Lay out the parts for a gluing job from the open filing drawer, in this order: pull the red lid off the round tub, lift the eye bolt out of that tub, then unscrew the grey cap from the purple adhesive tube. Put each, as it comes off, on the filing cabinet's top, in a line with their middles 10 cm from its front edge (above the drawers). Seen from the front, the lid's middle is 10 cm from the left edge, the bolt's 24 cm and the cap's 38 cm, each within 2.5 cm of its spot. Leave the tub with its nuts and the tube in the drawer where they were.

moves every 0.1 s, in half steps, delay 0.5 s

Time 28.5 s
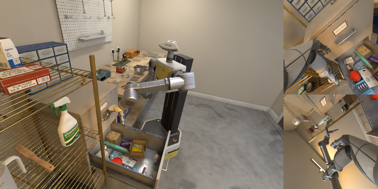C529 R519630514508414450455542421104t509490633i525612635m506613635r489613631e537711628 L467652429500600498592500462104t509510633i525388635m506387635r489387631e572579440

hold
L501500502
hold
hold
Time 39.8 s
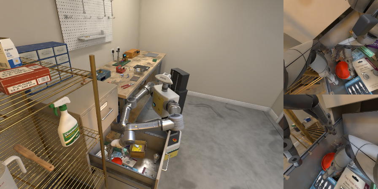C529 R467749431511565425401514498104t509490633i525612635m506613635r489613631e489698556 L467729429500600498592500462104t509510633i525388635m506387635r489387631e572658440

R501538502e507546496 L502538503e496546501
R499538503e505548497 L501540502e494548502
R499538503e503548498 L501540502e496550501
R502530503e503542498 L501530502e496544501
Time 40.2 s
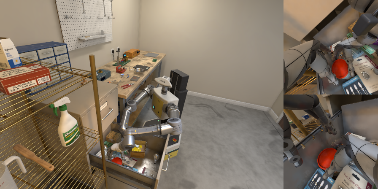C529 R467760431511566425401515498104t509490633i525612635m506613635r489613631e489707555 L467740429500600498592500462104t509510633i525388635m506387635r489387631e572667440

R502514503e503526498 L501514502e496528501
Le496512501
hold
hold
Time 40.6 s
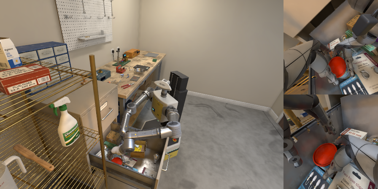C529 R467768432511566425401514498104t509490633i525612635m506613635r489613631e489716555 L467749429500600498592500462104t509510633i525388635m506387635r489387631e572676440

hold
Rt500502501i500497501m500497500r500497500
Rt501505501i500495501m500495500r500495500
Rt501506500m500495500r500495500
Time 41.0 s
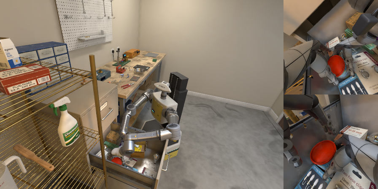C529 R467771432511566425401514498104t509490633i525612635m506613635r489613631e489721556 L467752429499600498592500462104t509510633i525388635m506387635r489387631e572681440

Rt501505500i500497500m500495500r500495500
Rt501504500i500497499m500495500r500495500
Rt501505500m500495500r500495500
Rt501505500i500497500m500495500r500495500
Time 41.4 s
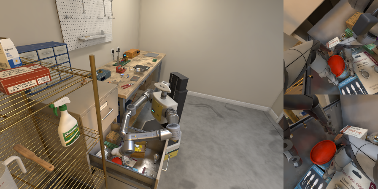C529 R467772432511566425401514498104t509491633i525611635m506611635r489611631e489721556 L467752429500600498592500462104t509510633i525388635m506387635r489387631e572681440

Rt501505500i500495500m500495500r500495500
Rt501505500i500495500m500495500r500495500
Rt501505500i500496500m500501500r500495500
Rt500509501i500496501m500498500
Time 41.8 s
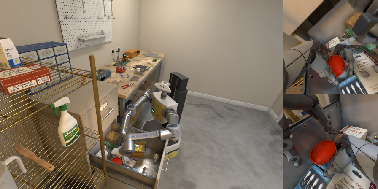C529 R467772432511566425401514498090t510498634i525605636m506604635r489605631e489721556 L467752429500600498592500462104t509510633i525388635m506387635r489387631e572681440

Rt501521500i500489501m500494500
Rt502532497i499482500m500490499
Rt501532496i499481500m500490499
Rt501532496i499480500m500488499r500499500
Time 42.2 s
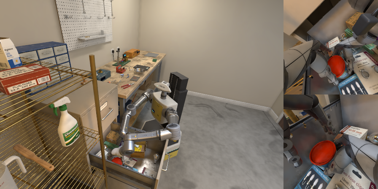C529 R467772432511566425401514498081t511503634i525601635m506600635r489598631e489721556 L467752429500600498592500462104t509510633i525388635m506387635r489387631e572681440

Rt501531496i499479500r500498500
Rt501531496
Rt501531496
Rt501531496
Rt501531496 L501498502t500499500i500501500r500501500
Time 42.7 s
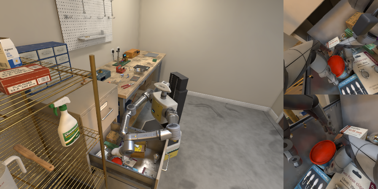C529 R467772432511566425401514498077t511507634i525601635m507600635r489596631e489721556 L467752429500600498592500462104t509510633i525388635m506387635r489387631e572681440

Rt501531496 L501504502500502500500t500493502i500504501m500502500
Rt501532496 L500514500500504500500t500498500i500502500r500502500
Rt501532496 L497526499500504500500t500495501i500503501r500503500
Rt501531496 L499532498500504500500t500485502i500508502m500504501
Rt501531496 L500534500t500501500i500501500m500502500
Rt501531496 L501530502i500498499
Rt501531496 L501526504t499507498
Rt501532496 L501518504500502500500t500502499i500494499
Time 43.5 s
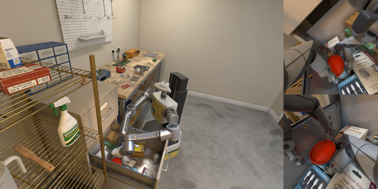C529 R467772432511566425401514498077t511507634i525601635m507600635r489594631e489721556 L467753429500600498592500460100t509506634i525391636m506389635r489388631e571682440

Rt501532496 L501512504i501495499m500501500r500501500
Rt501532496 Lt501496500i501496499m500504500r500505500
Rt501533496 Lt501493500i501496499m500508500r500508500
Rt501533496 Lt501495500m500505500r500505500
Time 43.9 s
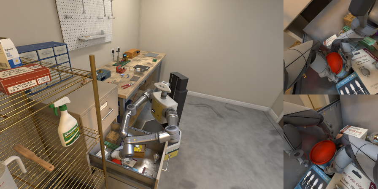C529 R467772432511565425401515498077t511507634i525600635m507600635r489594631e489721556 L467760428499600499591500459095t510505635i524395636m506391635r489390631e570686439

Rt501533496 Lt501495500m500501500r500505500
Rt501533496 Lt500495501i501499500m500502500r500502500
Rt501533496 Lt501478501i500509501m500507500
Rt501533496 Lt502461498i500519502m500513500
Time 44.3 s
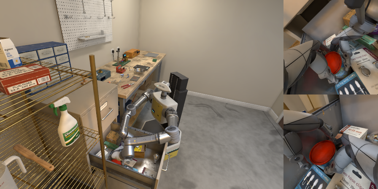C529 R467772432512565425401516498077t511506634i525600635m507599635r489594631e488721556 L467761428498600499591502458096t509506634i524395636m506393635r489392631e570687439

Rt501532496 Lt503455494i499523501m500514499
Rt501532496 Lt503455494i499524501m500514499r500502500
Rt501532496 Lt502456494m500514499r500503500
Rt501532496 Lt502457494i498525501r500508500
Rt501532496 Lt502457494r500508500
